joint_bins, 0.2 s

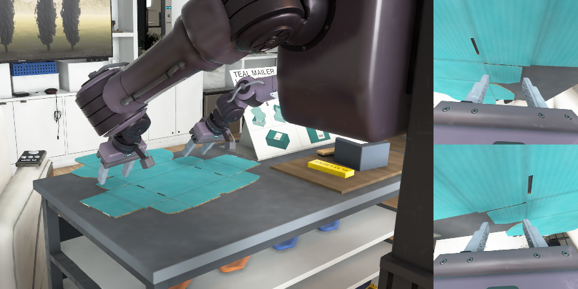R joints 57 26 -69 48 -28 -22 83, 758 -210 33, 65 9 -75, -4 100 8, 60. L joints 56 18 -66 57 -38 -40 97, 704 96 33, 56 -4 -83, -4 100 -7, 60. Torso joints 767. Base. Camera -388 679 462, 73 -62 -27, -64 -77 2

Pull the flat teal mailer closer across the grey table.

125 124 127 121 133 132 125 139 126 126 125 123 135 131 124 139 128 128 128 128
